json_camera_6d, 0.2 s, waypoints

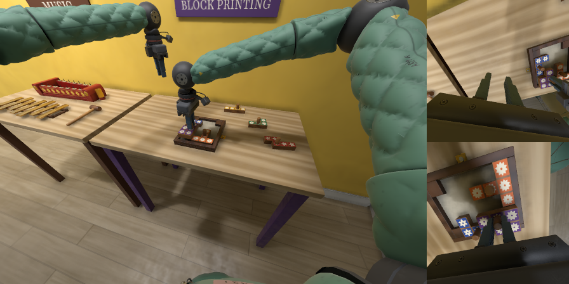R -100 -76 635, 0 75 66, -30 63 -72, 17. L -252 -335 697, 0 75 66, 67 49 -56, 30. Camera 441, 0 -75 -66
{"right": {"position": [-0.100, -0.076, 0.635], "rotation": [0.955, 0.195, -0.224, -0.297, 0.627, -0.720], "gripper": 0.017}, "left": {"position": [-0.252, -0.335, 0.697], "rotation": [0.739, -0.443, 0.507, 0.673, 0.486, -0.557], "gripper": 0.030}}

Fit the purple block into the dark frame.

{"right": {"position": [-0.099, -0.073, 0.639], "rotation": [0.955, 0.195, -0.223, -0.296, 0.627, -0.721], "gripper": 0.000}, "left": {"position": [-0.252, -0.335, 0.697], "rotation": [0.739, -0.443, 0.507, 0.673, 0.487, -0.556], "gripper": 0.030}}
